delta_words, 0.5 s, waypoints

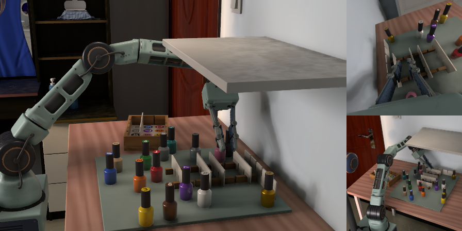R 153 437 1132, 10 72 -68, -99 -1 -16, 21. Base. Camera 536, 0 30 95, 100 0 0

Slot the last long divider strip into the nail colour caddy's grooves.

R right 87 down 10 near 82 tipnear 1 ccw 2 tipright 1 B500500500
